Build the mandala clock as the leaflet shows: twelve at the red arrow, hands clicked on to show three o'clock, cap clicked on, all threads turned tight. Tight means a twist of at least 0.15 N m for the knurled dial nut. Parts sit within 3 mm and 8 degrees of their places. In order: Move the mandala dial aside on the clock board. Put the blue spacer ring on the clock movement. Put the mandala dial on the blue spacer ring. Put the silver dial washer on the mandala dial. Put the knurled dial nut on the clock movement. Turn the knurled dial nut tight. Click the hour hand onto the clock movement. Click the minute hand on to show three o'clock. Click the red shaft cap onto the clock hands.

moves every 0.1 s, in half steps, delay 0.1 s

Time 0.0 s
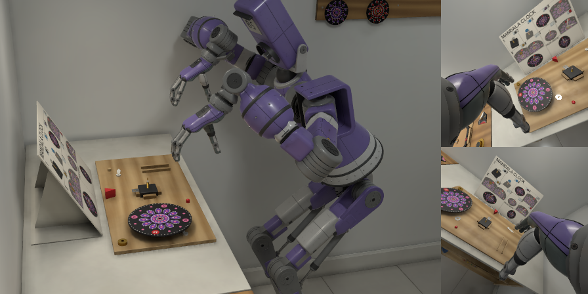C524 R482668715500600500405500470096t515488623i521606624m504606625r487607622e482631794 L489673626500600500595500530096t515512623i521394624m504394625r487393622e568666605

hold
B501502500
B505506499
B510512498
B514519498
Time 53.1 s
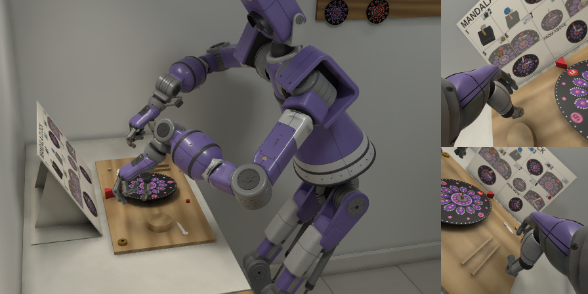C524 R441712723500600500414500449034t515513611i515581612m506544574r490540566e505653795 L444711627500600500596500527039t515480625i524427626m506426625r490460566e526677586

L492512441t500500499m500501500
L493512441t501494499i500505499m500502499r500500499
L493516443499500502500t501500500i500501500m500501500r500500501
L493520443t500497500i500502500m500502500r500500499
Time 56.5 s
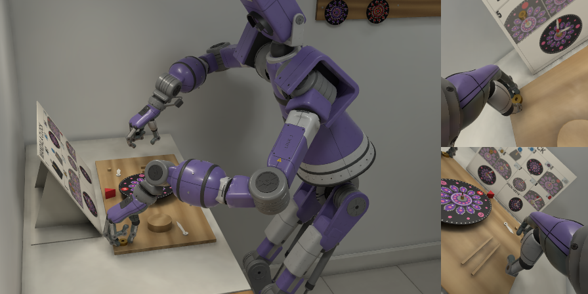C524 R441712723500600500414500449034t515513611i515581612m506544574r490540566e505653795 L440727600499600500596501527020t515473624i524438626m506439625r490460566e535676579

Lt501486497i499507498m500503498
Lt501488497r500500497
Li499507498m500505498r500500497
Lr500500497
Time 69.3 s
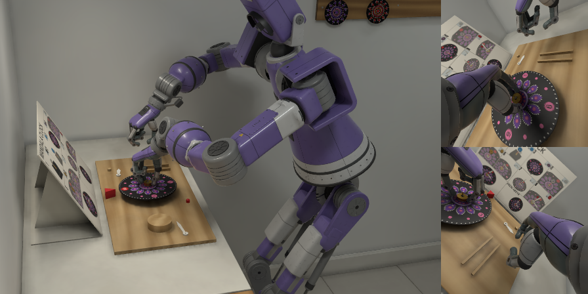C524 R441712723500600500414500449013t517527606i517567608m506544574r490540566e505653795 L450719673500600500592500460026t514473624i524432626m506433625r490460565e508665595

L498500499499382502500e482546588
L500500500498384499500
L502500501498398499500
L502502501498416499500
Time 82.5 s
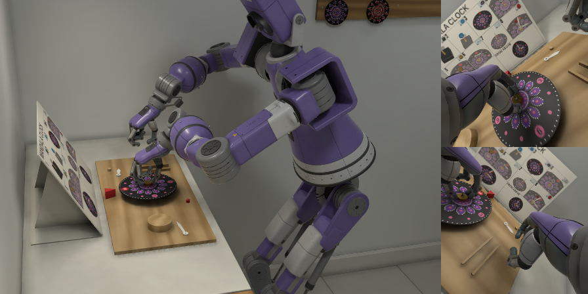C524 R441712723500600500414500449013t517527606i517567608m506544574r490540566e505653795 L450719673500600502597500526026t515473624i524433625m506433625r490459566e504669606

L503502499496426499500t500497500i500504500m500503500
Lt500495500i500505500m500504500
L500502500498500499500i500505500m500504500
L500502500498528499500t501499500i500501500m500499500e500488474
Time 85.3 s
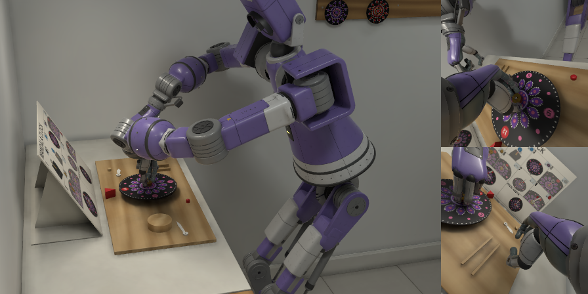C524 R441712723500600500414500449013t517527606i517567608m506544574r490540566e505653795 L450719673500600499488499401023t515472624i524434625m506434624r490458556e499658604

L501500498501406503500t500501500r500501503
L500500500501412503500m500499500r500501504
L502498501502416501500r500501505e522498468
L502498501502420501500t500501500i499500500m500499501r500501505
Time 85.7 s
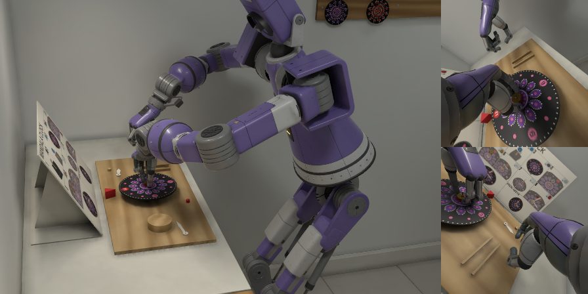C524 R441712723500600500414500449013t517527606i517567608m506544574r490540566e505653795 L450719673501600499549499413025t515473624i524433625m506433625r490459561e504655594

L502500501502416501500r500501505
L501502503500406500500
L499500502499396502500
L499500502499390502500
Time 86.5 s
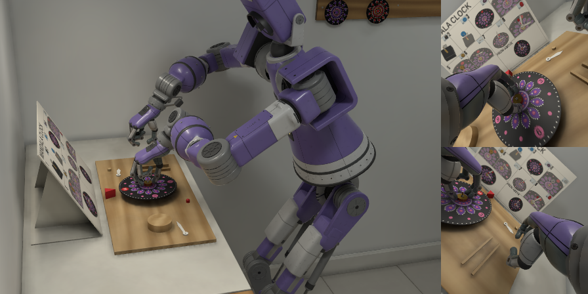C524 R441712723500600500414500449013t517527606i517567608m506544574r490540566e505653795 L450719673500600501593500538026t515473624i524433625m506433625r490460566e504673612

L502502501498430499500
L502502501498466499500
hold
hold
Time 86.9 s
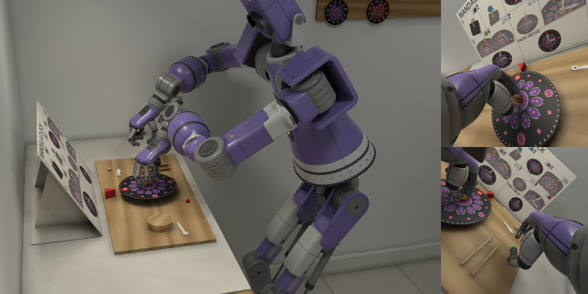C524 R441712723500600500414500449013t517527606i517567608m506544574r490540566e505653795 L450719673499600501576500565026t515473624i524433625m506433625r490460566e502675621

hold
L500502500498504499500t500496500i500505500m500505500
L500502500498510499500
L500502500500526500500t500496500i500505500m500505500
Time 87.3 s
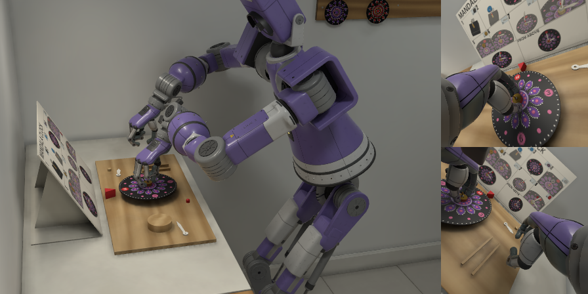C524 R441712723500600500414500449013t517527606i517567608m506544574r490540566e505653795 L450719673500600500578500563020t515471624i524436626m506436626r490460566e502675621

L500500500500546500500t500499500i500501500m500501500
L500502500501576498500t500495499i500502499m500502499r500500499e508474428
L500502500501602498500t500493498i499503499m500503498r500500497
L501500498501612498500t500492498
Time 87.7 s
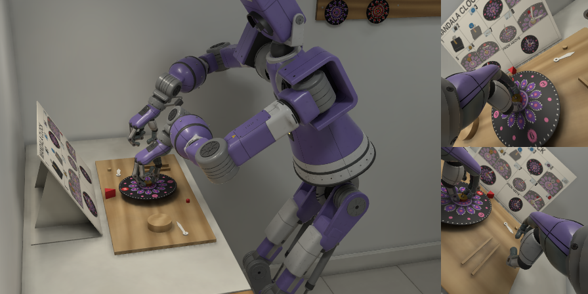C524 R441712723500600500414500449013t517527606i517567608m506544574r490540566e505653795 L450719673500600500598500517018t516470624i524437625m506437625r490460564e504671608

L501500498502616501500t500492498i499503499m500504498r500500497e517452414
L501502498503616499500t499491497i500505498m500505498r500500497
L502502501503616499500e493426454
L500500500503598499500r500500497
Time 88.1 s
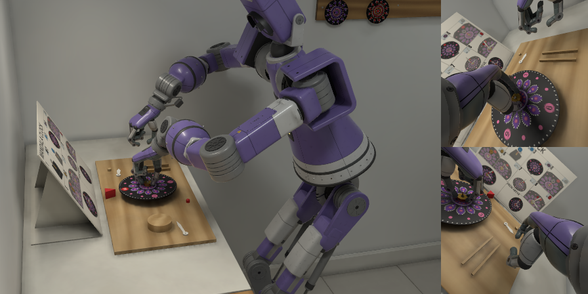C524 R441712723500600500414500449013t517527606i517567608m506544574r490540566e505653795 L450720673500600499585499448017t516469624i524437625m506437625r490460561e506663596

L499498497503584499500t500492498i499504499
L498500499501578498500r500499497
L498500499501578498500
L498498499501578498500
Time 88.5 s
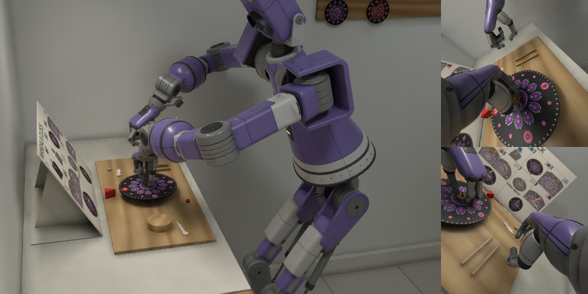C524 R441712723500600500414500449013t517527606i517567608m506544574r490540566e505653795 L450720673500600499533499406017t516469624i524437625m506437625r490459557e502653596

L499500502502582501500r500499499
L499500502502596501500
L499498502500606500500
L499498502500596500500
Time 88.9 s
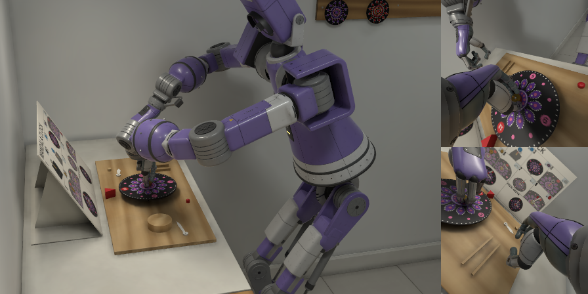C524 R441712723500600500414500449013t517527606i517567608m506544574r490540566e505653795 L450720673500600500469500405017t516469624i524437625m506437625r490458556e496657609

L499498502500578500500t499494499i500503500m500504499r500499500
L500498500498542499500t500498500i500501500m500501500r500499500
L500500500497504501500t500501500i500499500m500499500r500501500
L500500500497474501500i500498500m500498500r500501500
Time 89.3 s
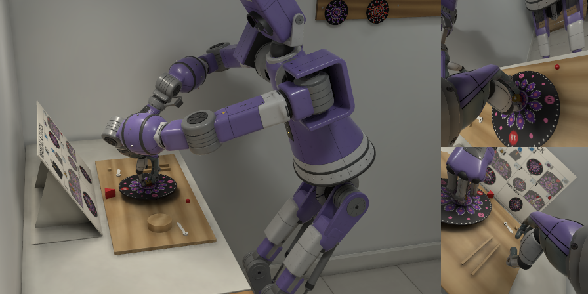C524 R441712723500600500414500449013t517527606i517567608m506544574r490540566e505653795 L450719673500600500439500421019t516471624i524437625m506436625r490457556e493656620

L501500498500452500500t500501500i500497500m500498500e518502440
L501500498500422500500m500498500
L501500498500400500500t500501500
L503500499500398500500m500499500r500500501e536492411
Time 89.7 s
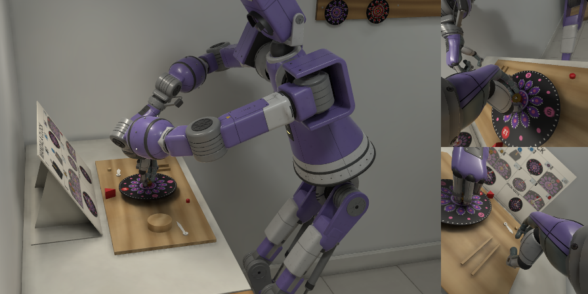C524 R441712723500600500414500449013t517527606i517567608m506544574r490540566e506653795 L450719673500600499476499403023t516472624i524434625m506434625r490458556e496657610

L501498498500408500500i500499500m500499500r500501504
L500498500502414501500t499501500r500501505
L502500501502418501500i500499500r500501506e518488466
L504500501502422501500r500501505
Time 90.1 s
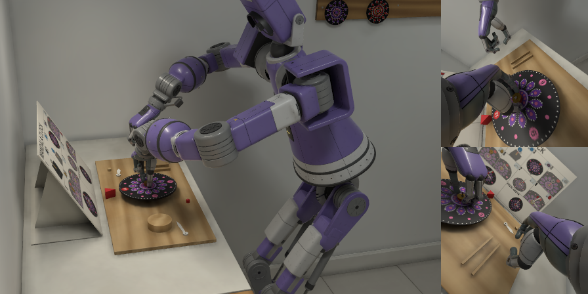C524 R441712723500600500414500449013t517527606i517567608m506544574r490540566e505653795 L450719673501600499546499411025t515473624i524433625m506433625r490459562e503653594

L501500503500420500500t500501500
L499500502500412500500r500500502
L499500502501404503500
L498500499499394502500r500500501
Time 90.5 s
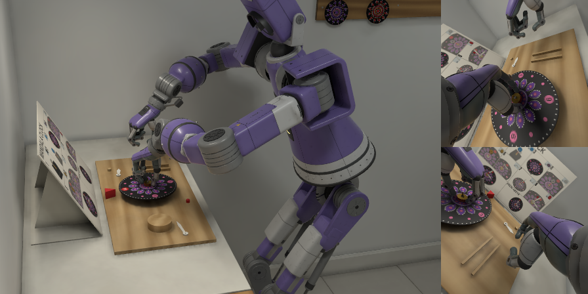C524 R441712723500600500414500449013t517527606i517567608m506544574r490540566e505653795 L450719673501600500588499453026t515474624i524433625m506433625r490460565e505660595

L498500499499386502500
L499500502499386502500e481546585
L502502501497386501500
L500502500498400499500
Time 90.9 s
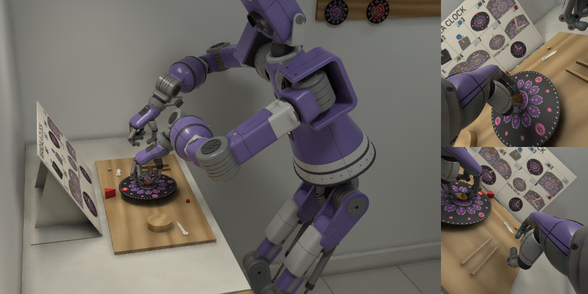C524 R441712723500600500414500449013t517527606i517567608m506544574r490540566e505653795 L450719673500600501598500522026t515474624i524433625m506433625r490460566e504668605

L502502501498418499500t500498500i500503500m501503500e487522581
L503502499496456499500t500496500i500505500m501505500
L503500499496492499500t500496500i500505500m500505500
L500500500498522499500t500496500
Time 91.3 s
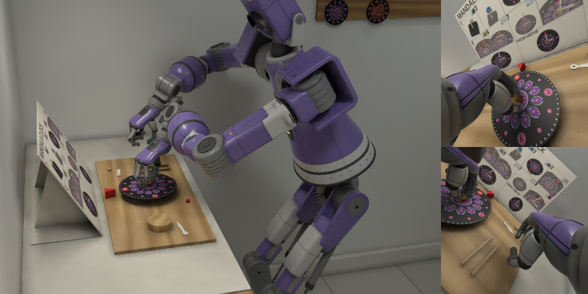C524 R441712723500600500414500449013t517527606i517567608m506544574r490540566e505653795 L450719673500600500578500562020t515471624i524436626m507437626r490460566e501673620

L500502500500546500500t500497499m500501499
L500502500501576498500t500493498i499504498m500503498r500499498
L500502500501600498500t500490497i499506498m500504498r500500497e514464411
L500500500500612500500r500500497
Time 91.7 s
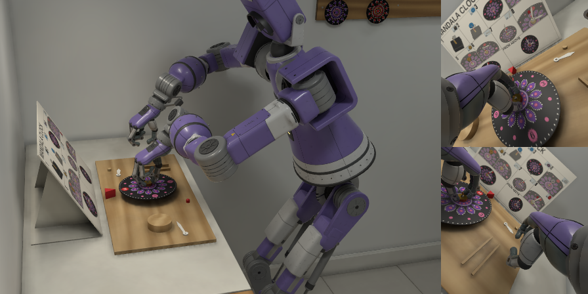C524 R441712723500600500414500449013t517527606i517567608m506544574r490540566e505653795 L450719673500600500596500527018t516470624i524437625m506438625r490459564e502671612

L500500500500614500500t500490498m500505499r500500497
L502500501501614498500r500500497e509444435
L502502501501612498500i499507498r500500497e495428455
L503502499503598499500t501491497r500499497
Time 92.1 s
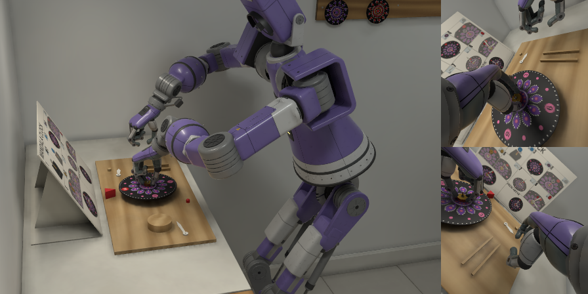C524 R441712722500600500414500449013t517527606i517567608m506544574r490540566e505653795 L450719673500600498581499441017t515469624i524437625m506438625r490460560e504657594

L501500498503582499500
L500500500501572498500r500499498
L498500499501574498500
L498500499501576498500r500499498
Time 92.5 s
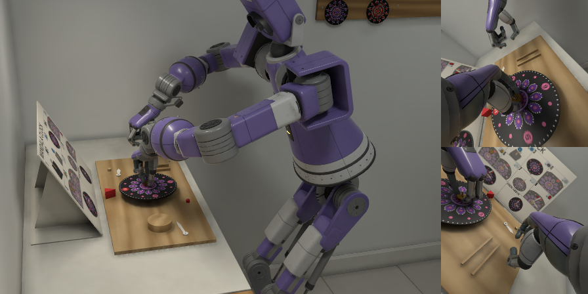C524 R441712723500600500414500449013t517527606i517567608m506544574r490540566e505653795 L450719673500600499537499407017t515469624i524437625m506438625r490458557e501651595

L500500500501582498500e491544544
L500500500500592500500
L500500500500606500500
L500500500500600500500
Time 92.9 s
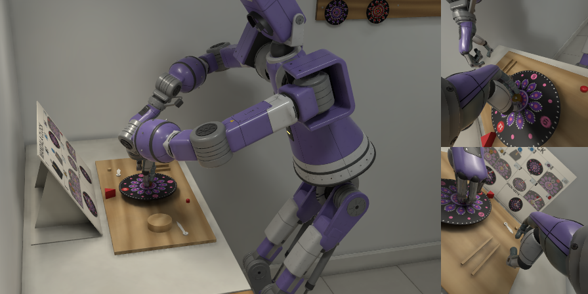C524 R441712723500600500414500449013t517527606i517567608m506544574r490540566e505653795 L450719673500600500483500401017t516470624i524437625m506439625r490457556e499657603

L500500500500586500500t500492498i499505498m500504498r500499500
L500498500500550500500t500496499i499502499m500501499
L500498500498516499500t500501500i500499500m500499500r500501500
L501500498498482499500i500499500m500499500r500501500
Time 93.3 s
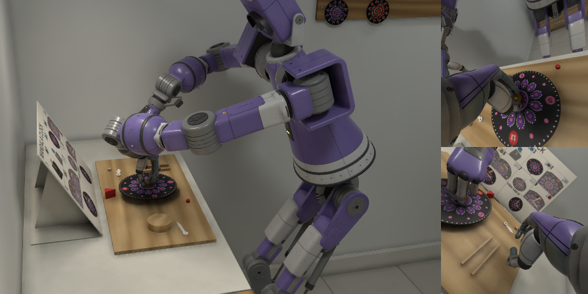C524 R441712723500600500414500449013t517527606i517567608m506544574r490540566e505653795 L450719673500600501438501421018t516470624i524437625m506438625r490457556e493657621

L501500498497458501500t500501500i500498500m500498500
L501500498499430502500t500502500i500497500m500497500e528506414
L501500498499404502500
L501500498502396501500
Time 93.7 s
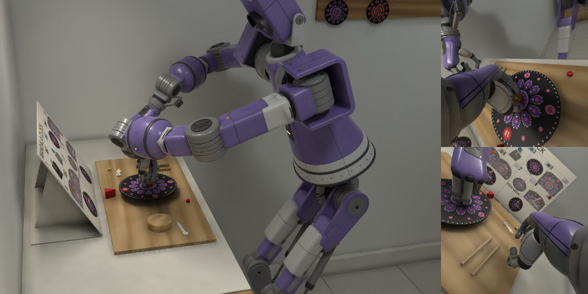C524 R441712723500600500414500449013t517527606i517567608m506544574r490540566e505653795 L449720673500600498480498402024t515473624i524433625m506435625r490458556e498658606

L502498501502406501500m500498500r500500501e532484427
L502498501502412501500m500499500
L502498501502418501500m500498500r500501505e518486460
L502500501502420501500r500501505
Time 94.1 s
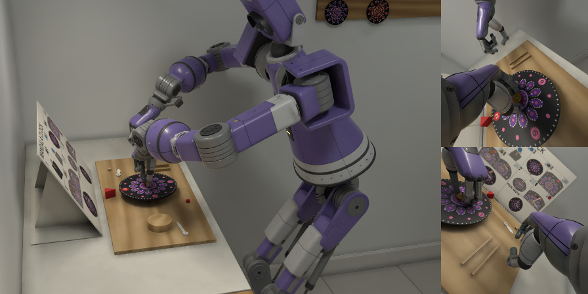C524 R441712723500600500414500449013t517527606i517567608m506544574r490540566e505653795 L450719673500600499536499407025t515473624i524433625m506433625r490458557e502655596

L502500501502418501500r500501506
L501498503502414501500r500501505
L499500502502404501500
L497500501499398502500
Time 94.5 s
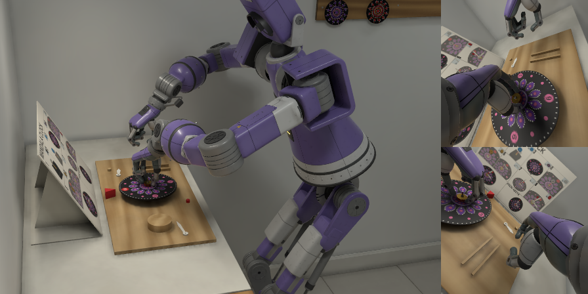C524 R441712723500600500414500449013t517527606i517567608m506544574r490540566e505653795 L450719673501600500582499443026t515473624i524433625m506432625r490460564e505658593

L498500499499388502500r500500501
L499500502499384502500e484548582
L502500501500384500500
L500500500498394499500
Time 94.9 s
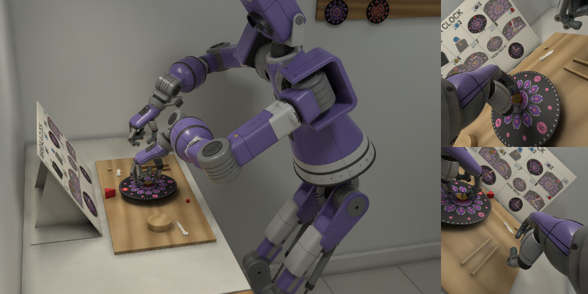C524 R441712723500600500414500449013t517527606i517567608m506544574r490540566e505653795 L450719673500600502596500528026t515473624i524433625m506432625r490460566e503671609

L502504501496414499500e487524585
L502502501496446499500
L503502499496478499500
hold
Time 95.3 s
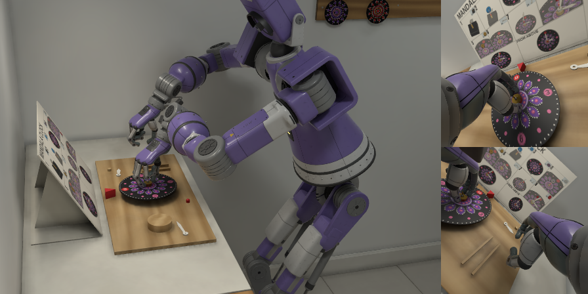C524 R441712723500600500414500449013t517527606i517567608m506544574r490540566e505653795 L450719673500600501576500565026t515474624i524433625m506432625r490460566e502675621

hold
L500500500500504500500i499501500m500502500
L500500500500510500500t500496500i499504500m500505500
L500500500500526500500i500504500m500505500
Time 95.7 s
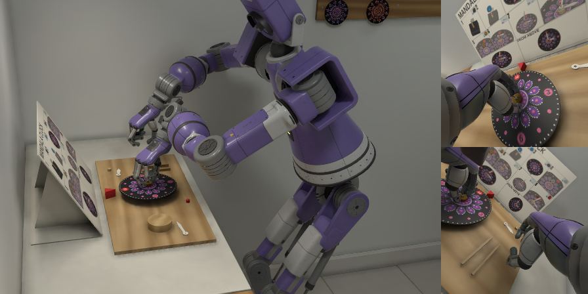C524 R441712723500600500414500449013t517527606i517567608m506544574r490540566e505653795 L450719673500600500577500564025t515473624i524434625m506433625r490460566e502674621

L500500500500546500500i500504500m500504500
L500500500500576500500t499500500i500499500m500501500e508476428
L500500500501600498500t499496499i500501500m500502499r500500499
L501500498501614498500t500491498i499503499m500504498r500500497e518456406
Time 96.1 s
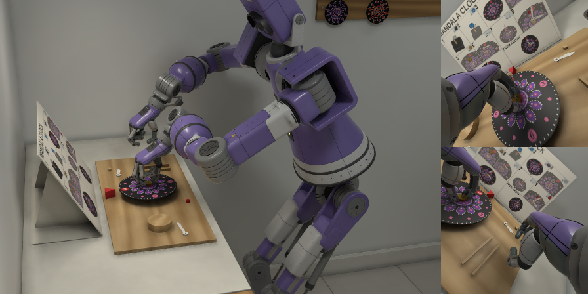C524 R441712723500600500414500449013t517527606i517567608m506544574r490540566e505653795 L450719673500600499598500518020t515471624i524435625m506437625r490460566e503670607

L500500500503616499500t501490497i499506498m500505498
L502500501503616499500r500500497e510442433
L502500501503612499500t500491498i499507498m500505498r500500497e494428457
L502500501503600499500
